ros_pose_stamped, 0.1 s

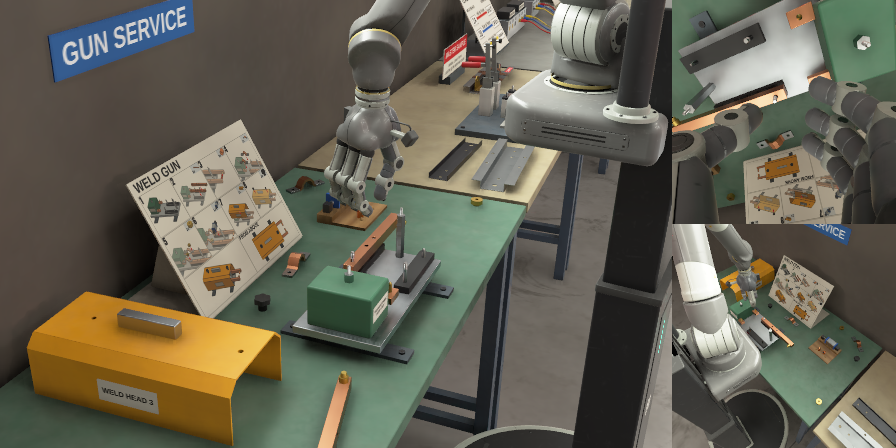R 347 331 247, 4 -3 -100, 32 95 -1, 40, tips 0 -32 176, 30 30 178, 0 30 178, -30 31 178. Base. Camera -301 1595 851, 45 -79 -42, -87 -49 0
pose: {position: {x: 0.3467, y: 0.3313, z: 0.2473}, orientation: {x: 0.160, y: 0.987, z: -0.011, w: 0.022}}
gripper: {position: 0.0396}
thumb: {thumb_x: 0.0000, thumb_y: -0.0324, thumb_z: 0.1759}
index: {index_x: 0.0303, index_y: 0.0302, index_z: 0.1785}
middle: {middle_x: 0.0000, middle_y: 0.0305, middle_z: 0.1782}
ring: {ring_x: -0.0303, ring_y: 0.0305, ring_z: 0.1785}
base: {forward: 0.0000, left: 0.0000, turn_left: 0.000}

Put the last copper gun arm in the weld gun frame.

pose: {position: {x: 0.3247, y: 0.3894, z: 0.2441}, orientation: {x: -0.022, y: 1.000, z: -0.005, w: 0.010}}
gripper: {position: 0.0395}
thumb: {thumb_x: 0.0000, thumb_y: -0.0323, thumb_z: 0.1758}
index: {index_x: 0.0303, index_y: 0.0303, index_z: 0.1784}
middle: {middle_x: 0.0000, middle_y: 0.0306, middle_z: 0.1782}
ring: {ring_x: -0.0303, ring_y: 0.0306, ring_z: 0.1784}
